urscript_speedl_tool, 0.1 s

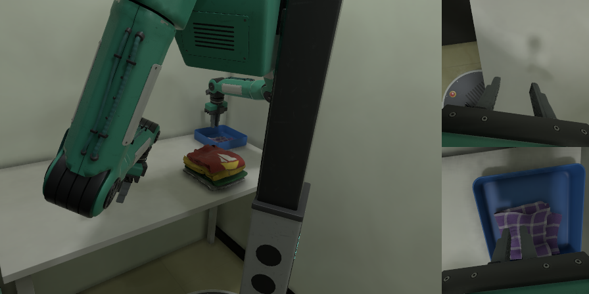R 12 502 1495, 0 99 13, 76 -8 65, 16. L -259 509 800, -32 94 -11, -34 -1 94, 49. Base. Camera 603, 3 38 92, 100 -9 0

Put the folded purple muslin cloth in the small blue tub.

speedl(in_tool([0.018, 0.065, 0.043, 0.07, -0.10, 0.01]), a=5) # right
rq_move(230) # right
speedl(in_tool([0.000, 0.000, 0.000, 0.00, 0.00, 0.00]), a=5) # left
rq_move(140) # left
set_base([0.000, 0.000, 0.00])
